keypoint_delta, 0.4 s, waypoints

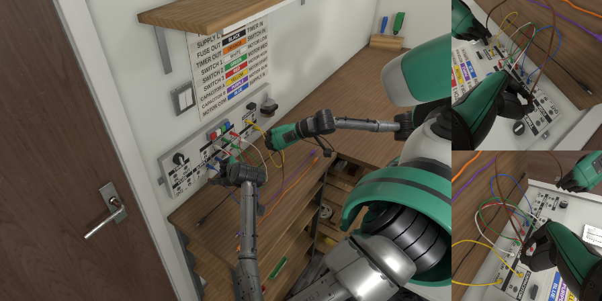R 98 661 851, -40 53 75, -84 12 -53, 1, tips 13 35 124, 16 57 126, 6 45 63, -10 43 56, -22 42 51. L -92 647 659, -80 51 30, -49 -30 -82, 1, tips 14 -34 125, 16 -56 127, 7 -45 63, -10 -43 56, -22 -42 51. Base. Camera 831, -6 63 78, 100 9 0

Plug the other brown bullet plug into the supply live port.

R441482482461504476473503476t502512496i502489497m500500500r500500501l500500501 L451543523514507528513505517t503483495i503516494m500500500r500500500l501501500
